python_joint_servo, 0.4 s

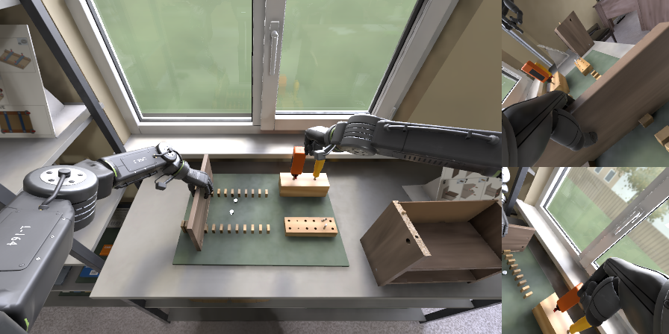R joints 98 52 -110 107 50 -40 57, 593 -167 1054, 19 7 -98, 92 34 20, 0, tips 18 37 68, 15 40 105, 5 37 62, -9 34 56, -19 32 50. L joints 74 26 -112 44 -36 56 84, 586 173 854, 0 1 -100, 1 100 1, 15, tips 13 -24 105, 18 -52 106, 3 -52 105, -10 -53 102, -23 -58 92. Torso joints 801. Base. Head 0 46. Camera 135 0 1472, 69 0 -72, 0 -100 0
right.servo_j([1.711, 0.902, -1.914, 1.860, 0.879, -0.695, 0.996])
right.gripper.move(0.000)
right.move_thumb(0.018, 0.037, 0.068)
right.move_index(0.015, 0.040, 0.105)
right.move_middle(0.005, 0.037, 0.062)
right.move_ring(-0.009, 0.034, 0.056)
right.move_little(-0.019, 0.032, 0.050)
left.servo_j([1.300, 0.455, -1.948, 0.773, -0.629, 0.982, 1.466])
left.gripper.move(0.015)
left.move_thumb(0.013, -0.024, 0.105)
left.move_index(0.018, -0.052, 0.106)
left.move_middle(0.003, -0.052, 0.105)
left.move_ring(-0.010, -0.053, 0.102)
left.move_little(-0.023, -0.058, 0.092)
torso.move(0.801)
base.move(0.000, 0.000, 0.000)
head.move(-0.001, 0.804)

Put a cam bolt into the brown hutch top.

right.move_index(0.014, 0.040, 0.105)
right.move_little(-0.018, 0.032, 0.050)
left.servo_j([1.299, 0.454, -1.948, 0.771, -0.629, 0.983, 1.466])
left.gripper.move(0.000)
left.move_thumb(0.016, -0.055, 0.090)
left.move_index(0.017, -0.033, 0.098)
left.move_middle(0.003, -0.043, 0.102)
left.move_ring(-0.010, -0.046, 0.101)
left.move_little(-0.023, -0.046, 0.092)
